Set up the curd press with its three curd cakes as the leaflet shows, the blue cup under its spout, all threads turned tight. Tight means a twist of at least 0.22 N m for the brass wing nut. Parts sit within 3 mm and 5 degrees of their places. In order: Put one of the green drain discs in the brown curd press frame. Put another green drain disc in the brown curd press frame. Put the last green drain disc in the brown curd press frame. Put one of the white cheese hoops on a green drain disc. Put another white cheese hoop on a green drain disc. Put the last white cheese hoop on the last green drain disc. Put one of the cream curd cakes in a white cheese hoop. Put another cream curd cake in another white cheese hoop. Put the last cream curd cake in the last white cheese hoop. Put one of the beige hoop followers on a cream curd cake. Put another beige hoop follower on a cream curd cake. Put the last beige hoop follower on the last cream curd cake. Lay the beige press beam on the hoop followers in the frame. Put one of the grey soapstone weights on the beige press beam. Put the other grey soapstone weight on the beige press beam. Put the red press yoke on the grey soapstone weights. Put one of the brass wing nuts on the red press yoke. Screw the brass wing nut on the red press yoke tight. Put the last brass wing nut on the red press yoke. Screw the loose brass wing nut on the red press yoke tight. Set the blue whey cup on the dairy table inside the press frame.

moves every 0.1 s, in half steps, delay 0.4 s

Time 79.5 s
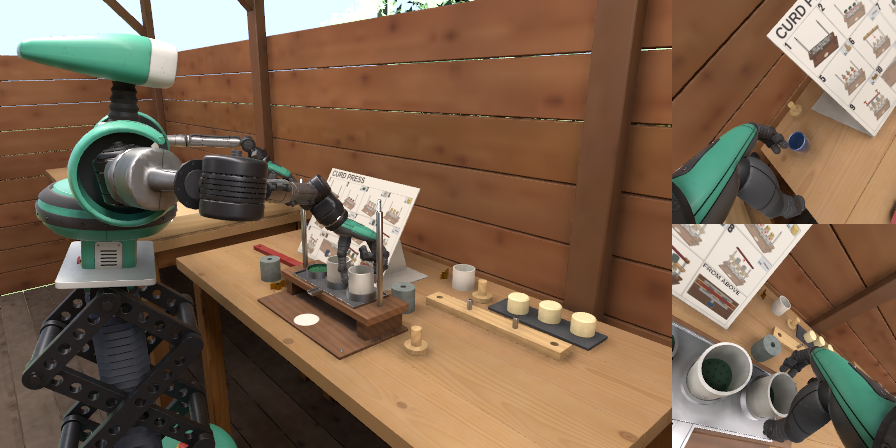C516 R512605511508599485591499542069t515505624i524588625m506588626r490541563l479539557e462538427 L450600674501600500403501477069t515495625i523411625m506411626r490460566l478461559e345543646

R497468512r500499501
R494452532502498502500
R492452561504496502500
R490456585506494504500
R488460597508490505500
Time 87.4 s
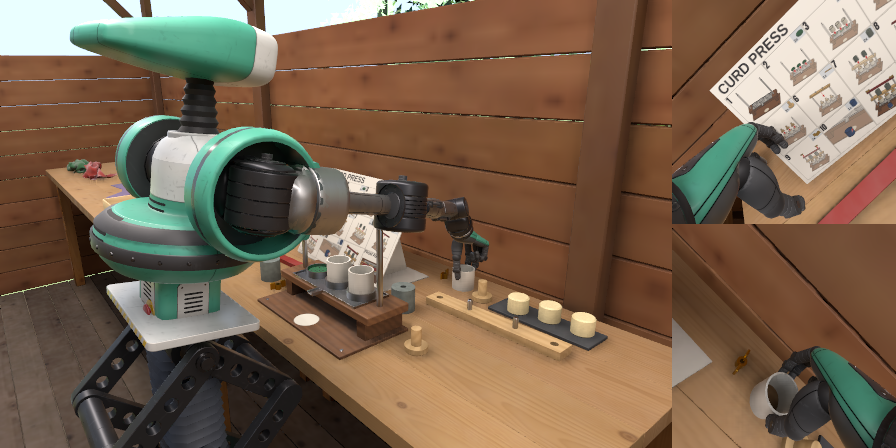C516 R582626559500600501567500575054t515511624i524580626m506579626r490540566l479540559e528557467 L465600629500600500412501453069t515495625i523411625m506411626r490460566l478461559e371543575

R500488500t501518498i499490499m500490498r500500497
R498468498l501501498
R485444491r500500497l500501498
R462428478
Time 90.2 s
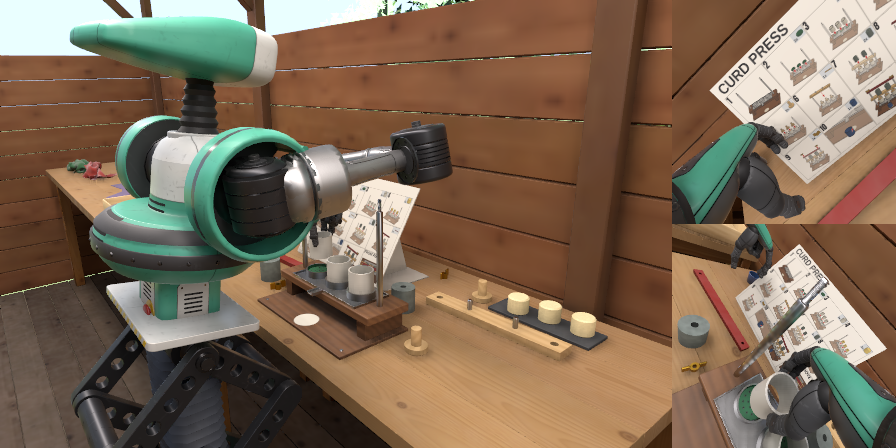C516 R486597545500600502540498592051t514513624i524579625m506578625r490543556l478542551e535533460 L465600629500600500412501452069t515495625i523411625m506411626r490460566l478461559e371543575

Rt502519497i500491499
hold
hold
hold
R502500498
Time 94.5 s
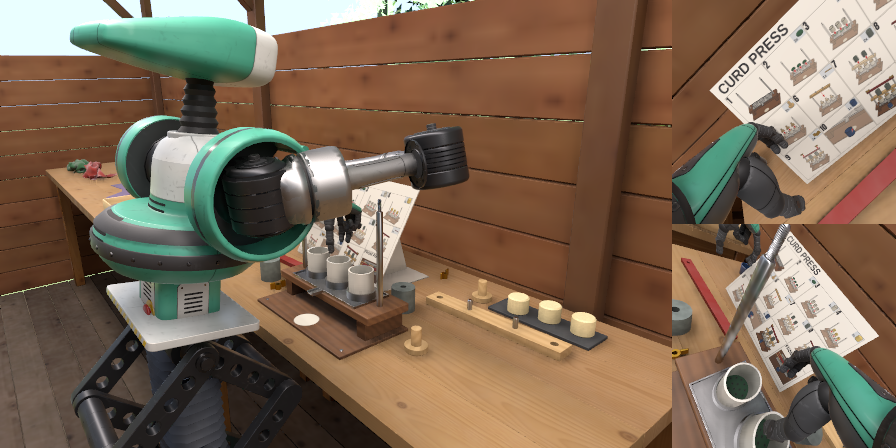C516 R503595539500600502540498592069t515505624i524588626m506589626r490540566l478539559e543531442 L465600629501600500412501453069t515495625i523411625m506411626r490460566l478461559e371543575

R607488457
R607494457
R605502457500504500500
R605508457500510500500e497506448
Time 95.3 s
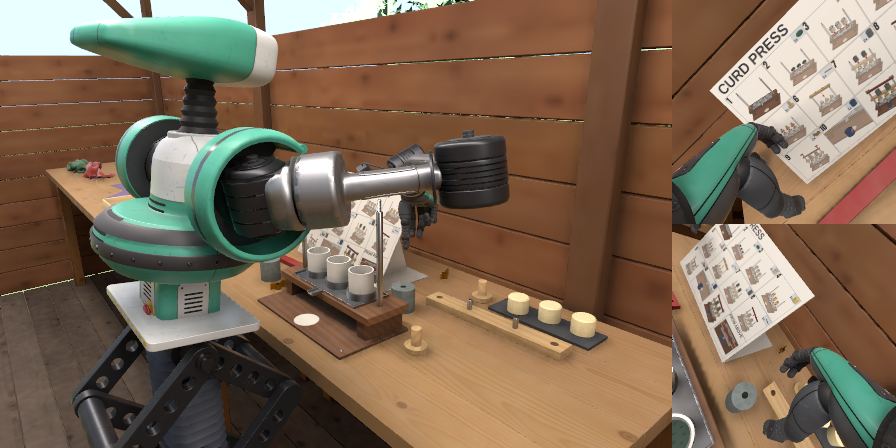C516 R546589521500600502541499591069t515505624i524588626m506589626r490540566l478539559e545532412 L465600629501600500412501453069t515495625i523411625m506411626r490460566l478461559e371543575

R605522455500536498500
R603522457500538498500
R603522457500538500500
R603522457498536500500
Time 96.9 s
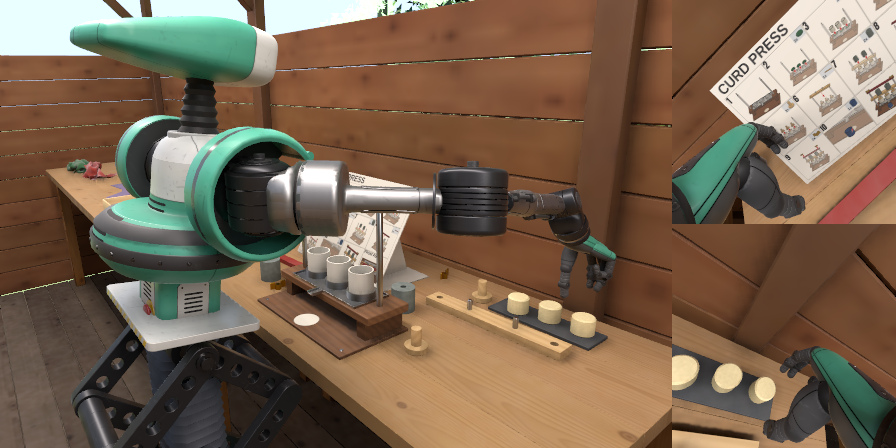C516 R625608488499600501591500542069t515505624i524588626m506589626r490540566l478539559e546543416 L465600629500600500412501452069t515495625i523411625m506411626r490460566l478461559e371543575

hold
hold
R500500502
hold
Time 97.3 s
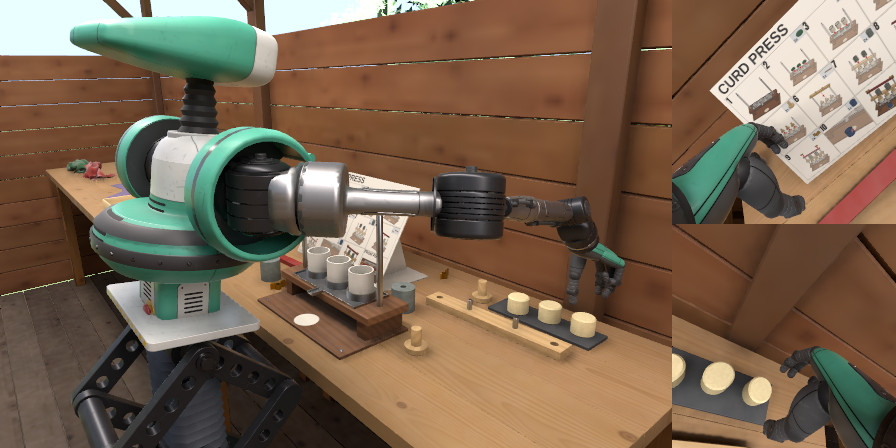C516 R628610487500600501591500541069t515505624i524588626m506589626r490540566l478539559e546544418 L465600629500600500412501452069t515495625i523411625m506411626r490460566l478461559e371543575

hold
hold
R505522512t500505500i500496500m500495500
R512544523
R510562523i500496500
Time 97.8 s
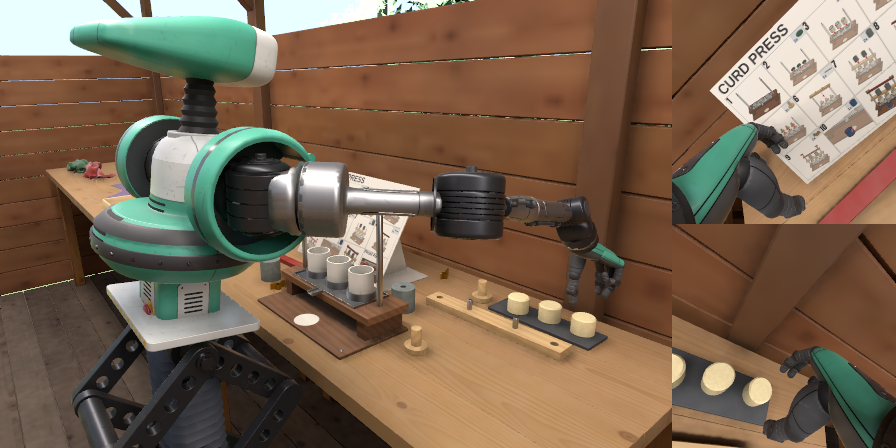C516 R628611487500600501591500542069t515505624i524588626m506589626r490540566l478539559e546544418 L465600629500600500412501453069t515495625i523411625m506411626r490460566l478461559e371543575

R507562512t500504500m500498499
R502554502t500501500m500499500
R502538498
R500520500
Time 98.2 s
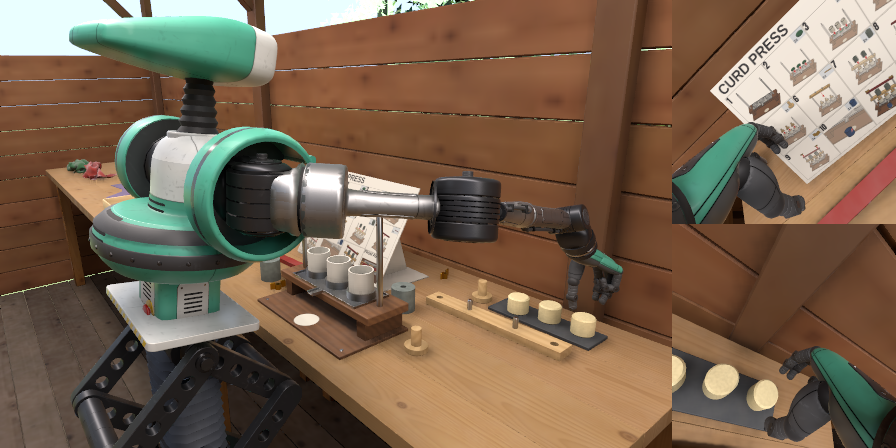C516 R629618490500600501591500542060t515509624i524584626m506584626r490540566l478539559e546549425 L465600629500600500412500452069t515495625i523411625m506411626r490460566l478461559e371543575

hold
hold
hold
hold
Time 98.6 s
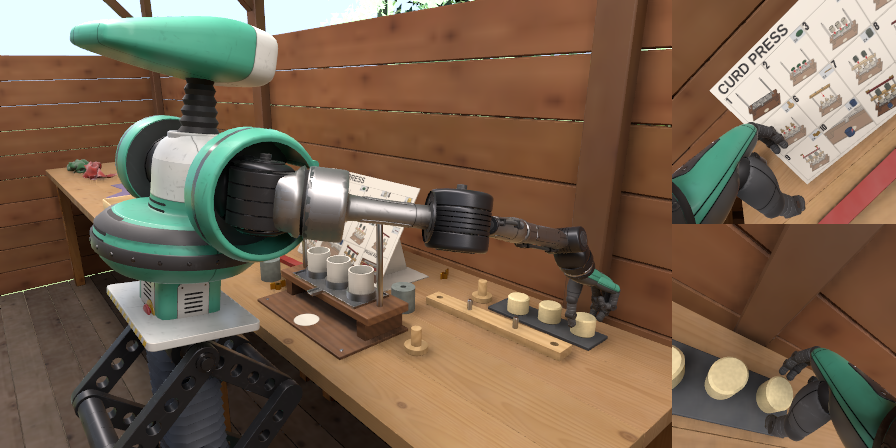C516 R630627491500600501591500541058t515510624i524584626m506583626r490540566l478539559e545554429 L465600629500600500412501453069t515495625i523411625m506411626r490460566l478461559e371543575

Rt500504500i500495500m500495500
hold
Rt500504500i500495500m500495500
Rt500504500i500495500m500494500
Rt500504500i500495500m500494500
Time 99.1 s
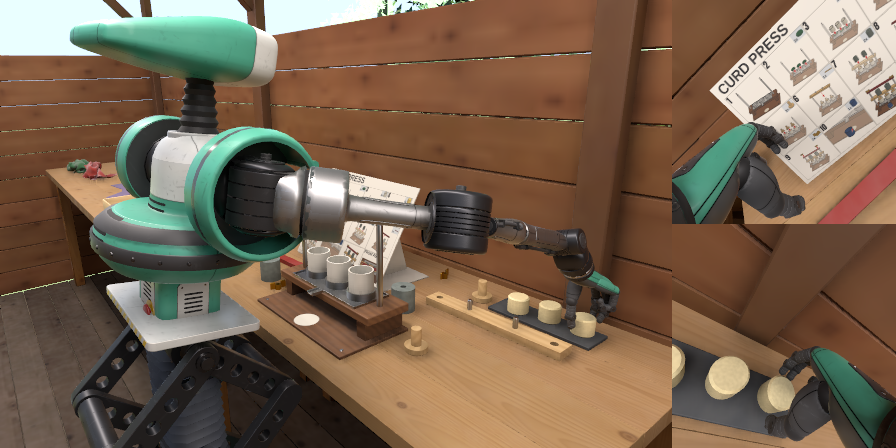C516 R630627491500600501591500541057t515511624i524582626m506582626r490540566l478539559e545554429 L465600629500600500412501452069t515495625i523411625m506411626r490460566l478461559e371543575

Rt500504500i500495500m500494500
Rt500500499i500499500m500499500
Rt500504499i500499499m500499499r500500499l501500499
R498488500r500500497l501500498
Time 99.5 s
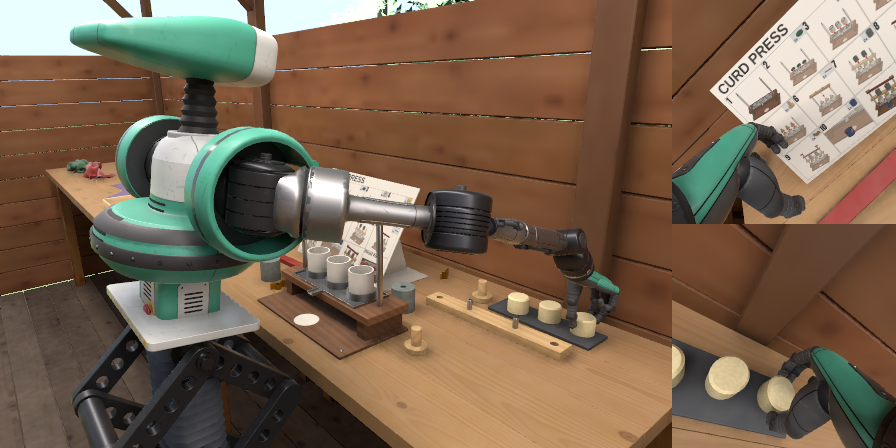C516 R630627491500600501591500541045t515516625i524576626m506575626r490540566l478539559e545554429 L465600629500600500412500452069t515495625i523411625m506411626r490460566l478461559e371543575

R492466501t500505500i500498500m500497499l500500497
R474446508r500500497e510456463
R447436516i500497500r500501498
R421440521
R406446526
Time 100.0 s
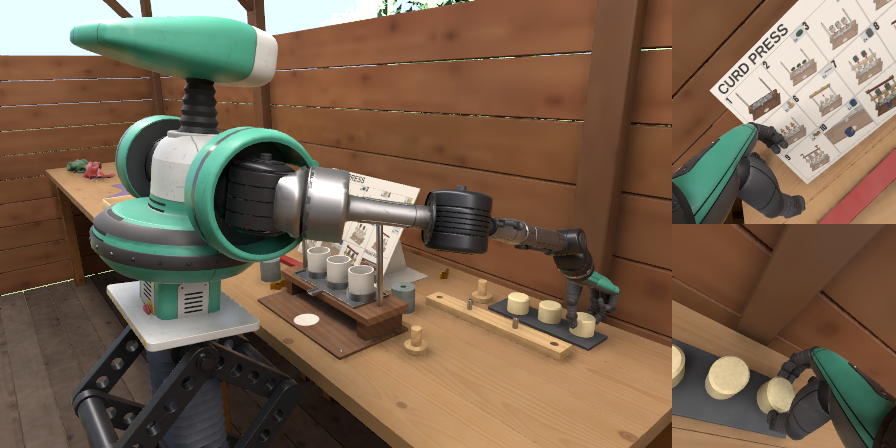C516 R629626491500600501591500541043t515516624i524575625m506574625r490540564l479539558e545552427 L465600629500600500412500453069t515495625i523411625m506411626r490460566l478461559e371543575

R398454529500498502500
R394460531500496502500
R392462531500490502500
R392464533498482502500
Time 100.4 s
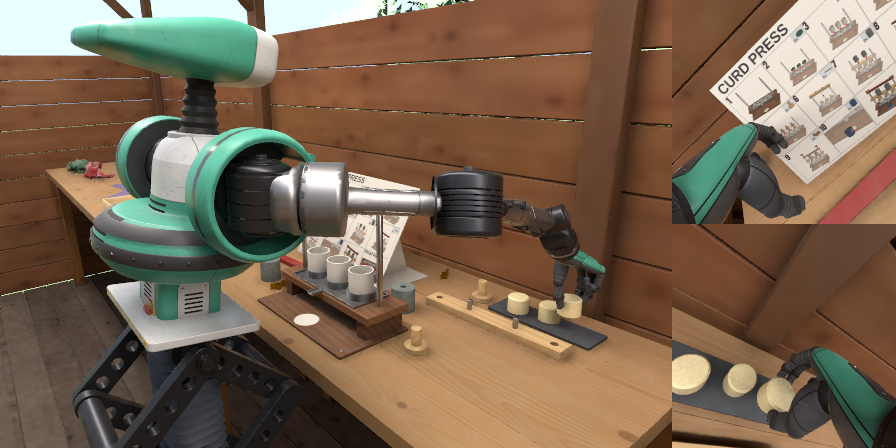C516 R618613494501600501591499541042t515517624i524574625m506573625r490541562l478539556e546542416 L465600629501600500412500453069t515495625i523411625m506411626r490460566l478461559e371543575

R392462533498474502500
R392462533500468502500
R392460533500466502500
R394458533500468502500e498480496
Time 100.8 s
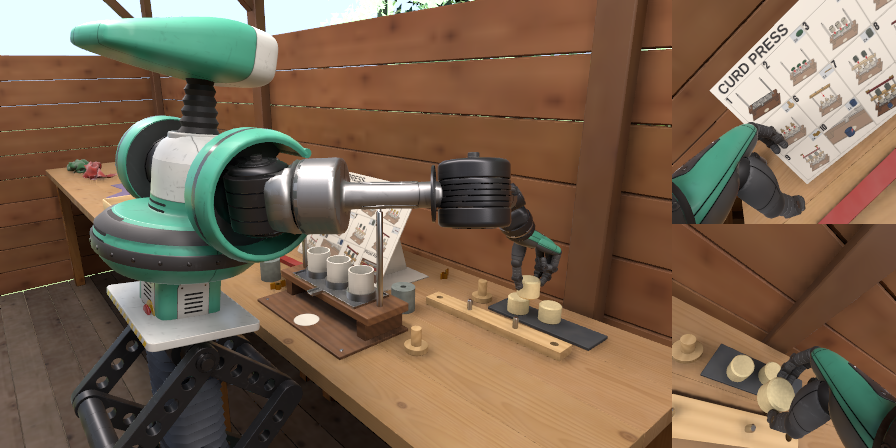C516 R600606500501600501590498544041t515517624i524574625m506573625r490541562l478539556e545538411 L465600629500600500412500453069t515495625i523411625m506411626r490460566l478461559e371543575

R396456533500470502500e498476506
R396454535500474502500
R396454537498480502500
R396454537498484500500
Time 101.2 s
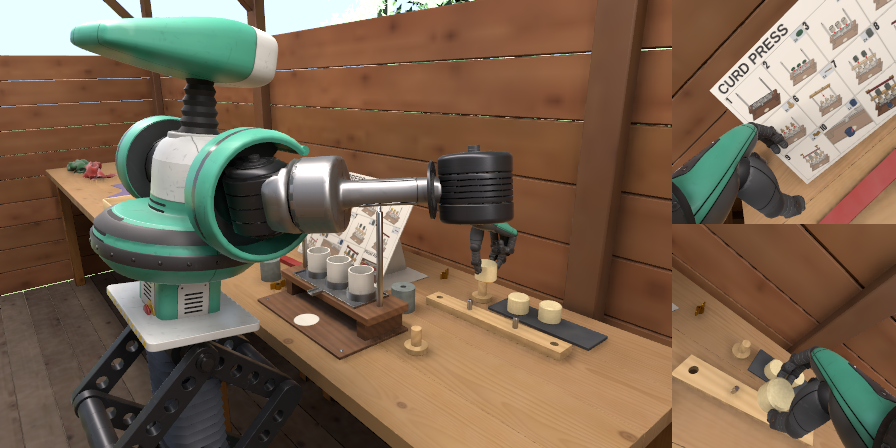C516 R575598508501600501577498563041t515517624i524574625m506573625r490541562l478539556e544534407 L465600629500600500412500453069t515495625i523411625m506411626r490460566l478461559e371543575

R396460535500486500500
R394466533500486502500
R390478529500488502500
R388488528500492500500e498476556
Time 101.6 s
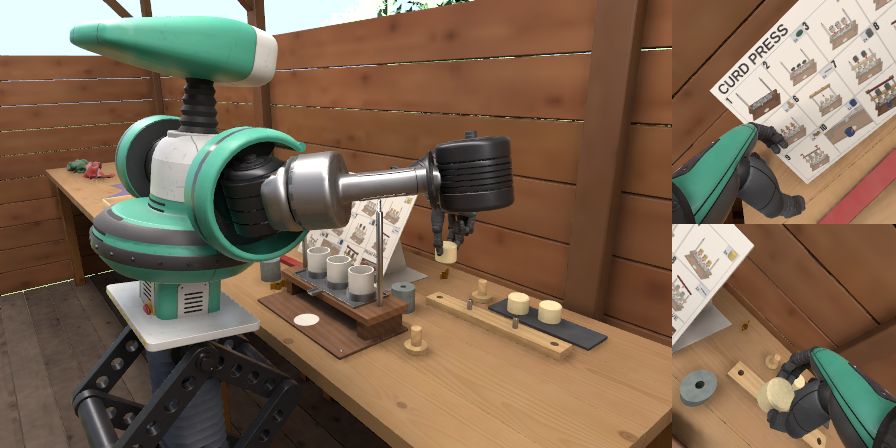C516 R557590514501600501567498574041t515517624i524574625m506573625r490541562l478539556e545531409 L465600629500600500412500453069t515495625i523411625m506411626r490460566l478461559e371543575

R385500524500494500500
R385510522
R389518517
R395522517
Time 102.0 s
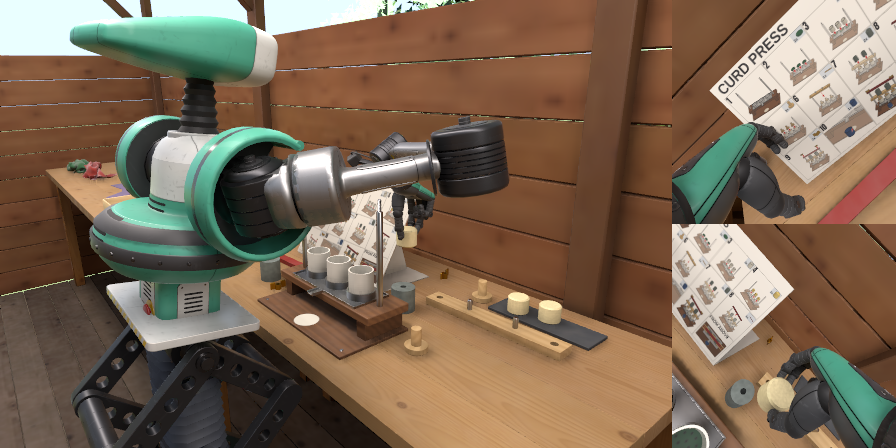C516 R533583521501600501559499581041t515517624i524574625m506573625r490541562l478539556e545526421 L465600629500600500412500453069t515495625i523411625m506411626r490460566l478461559e371543575

R413526514
R439530510
R466524504
R488512501
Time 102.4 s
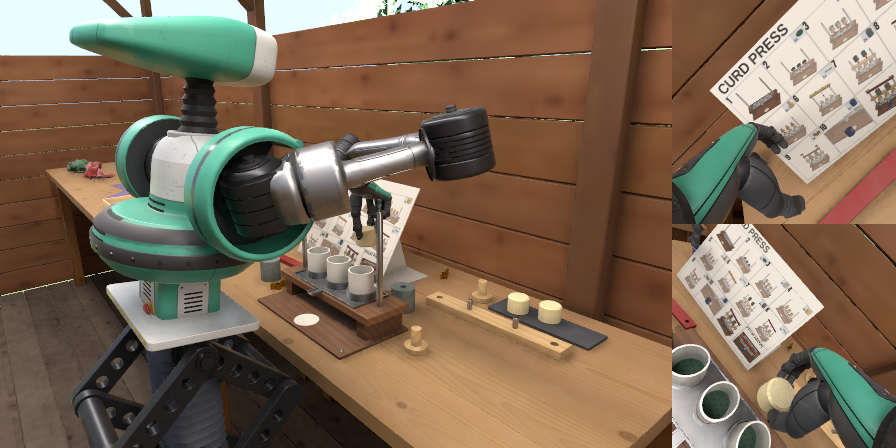C516 R512585525501600501558498582041t515517624i524573625m506573625r490541562l478539556e544524432 L465600629500600500412500452069t515495625i523411625m506411626r490460566l478461559e371543575

hold
hold
hold
hold
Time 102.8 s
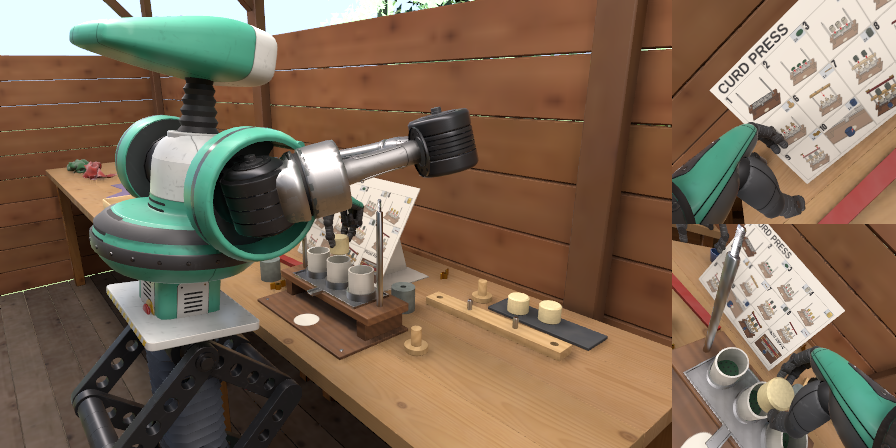C516 R498590528500600501558499582041t515517624i524573625m506573625r490541562l478539556e541526444 L465600629500600500412500453069t515495625i523411625m506411626r490460566l478461559e371543575

Rt501504500
hold
R500500498
hold
hold
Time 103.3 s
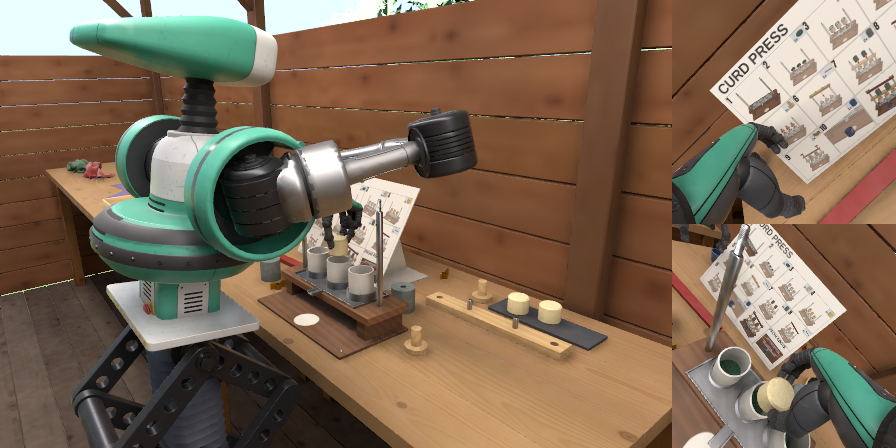C516 R499591528500600502558499582041t515518624i524573625m506573625r490541562l478539556e541526444 L465600629501600500412501452069t515495625i523411625m506411626r490460566l478461559e371543575

hold
R502508500
R502516502500500502500
R502518502
R500514500
R500512498
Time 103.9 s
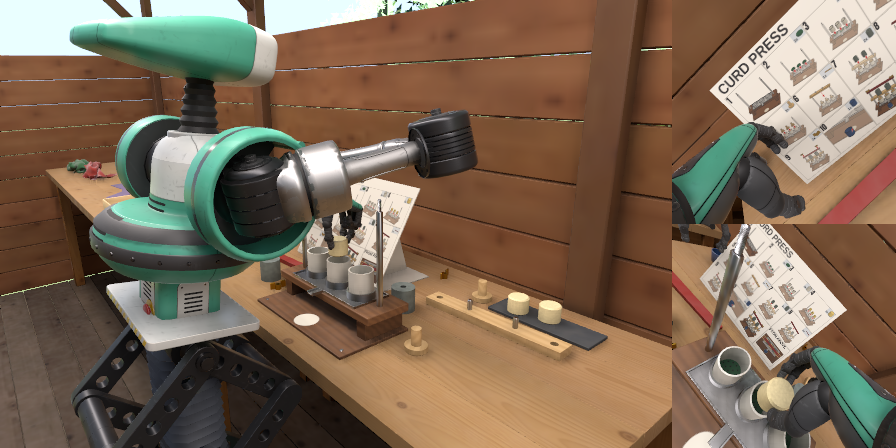C516 R499591528500600502558499582040t516518625i524574625m506573625r490541562l478539556e541526444 L465600629500600500412500452069t515495625i523411625m506411626r490460566l478461559e371543575

R498512500
R500514500
R500518500
R500518498
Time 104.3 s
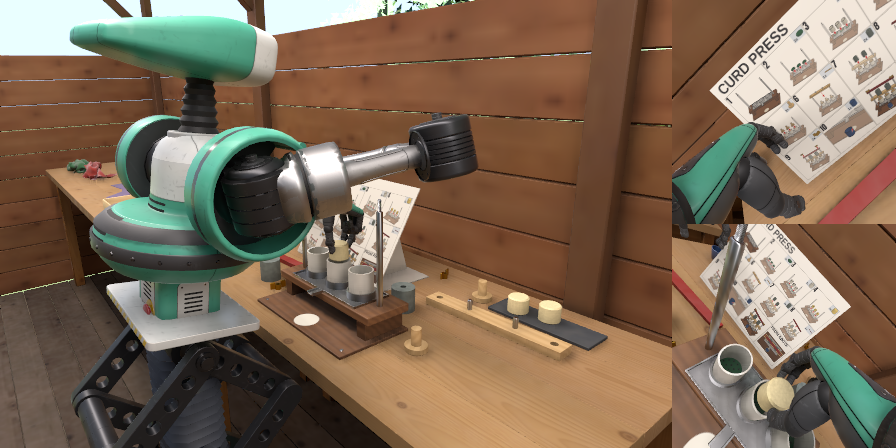C516 R499594528499600501558499582040t516518625i524574625m506573625r490541562l478539556e542528444 L465600629500600500412500453069t515495625i523411625m506411626r490460566l478461559e371543575

R498512500
R500506500
R500504500
hold
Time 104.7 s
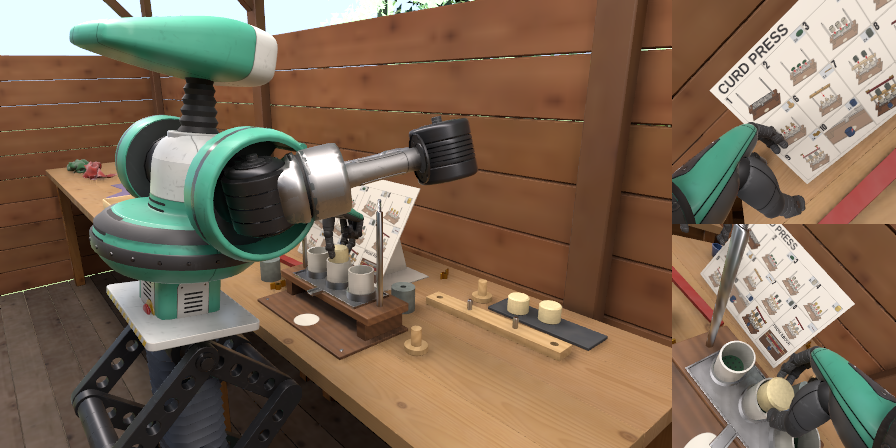C516 R499598528499600502558499582040t516518625i524574625m506573625r490541562l478539556e542530445 L465600629500600500412501453069t515495625i523411625m506411626r490460566l478461559e371543575

hold
hold
Rt500502500m500499500
Rt500499500i500500501m500499500
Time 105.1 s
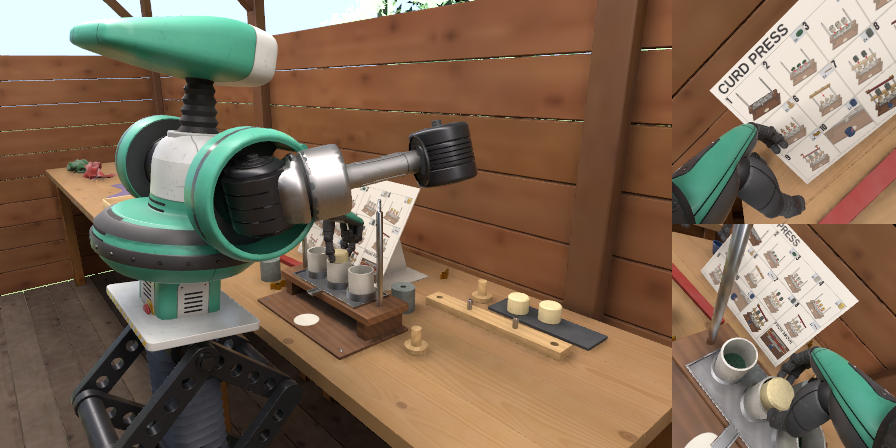C516 R499599528499600502558499582040t516518625i524574625m506573625r490541562l478539556e542531445 L465600629501600500412501453069t515495625i523411625m506411626r490460566l478461559e371543575

Ri500501500m500501500
Rt500498500i500502500m500502500
Rt500498500i500503500m500503500
Rt500494500i500507500m500508500r500500502l500500501
Rt500494500i500508500m500509500l500500502
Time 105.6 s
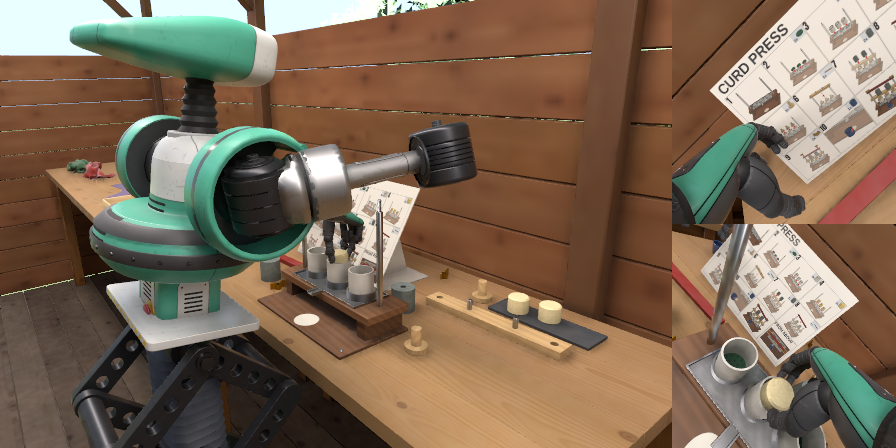C516 R499599528499600502558499582042t515517625i524574626m506573625r490541562l478539556e542531445 L465600629500600500412501453069t515495625i523411625m506411626r490460566l478461559e371543575

Rr500500502
Rr500500502l500500502
hold
Rr500500502l501500501
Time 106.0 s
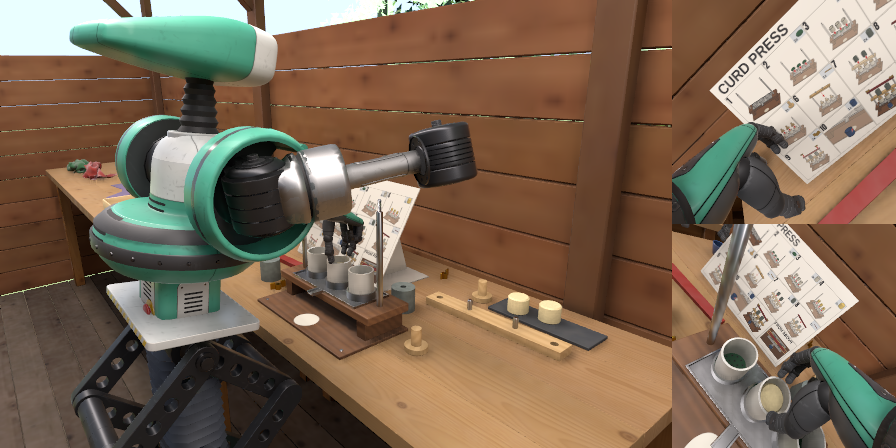C516 R499599528499600502558499582051t515513625i524579626m506579625r490541563l478539557e542531445 L465600629501600500412501453069t515495625i523411625m506411626r490460566l478461559e371543575

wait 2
R500498500
R508486497
R520464495
R544448491
R573442485
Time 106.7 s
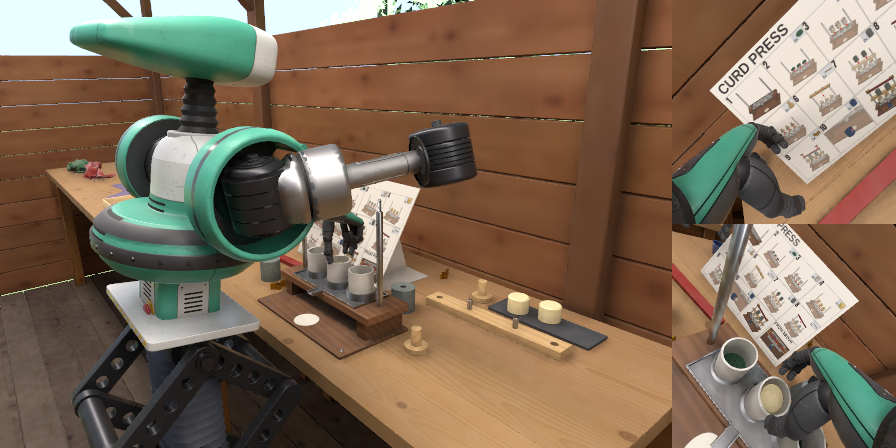C516 R499599528499600502558499582058t515510625i524583626m506583625r490541566l479539559e542531445 L465600629500600500412501453069t515495625i523411625m506411626r490460566l478461559e371543575

R597444480
R607450477
R611462479500502500500
R613474480498504498500
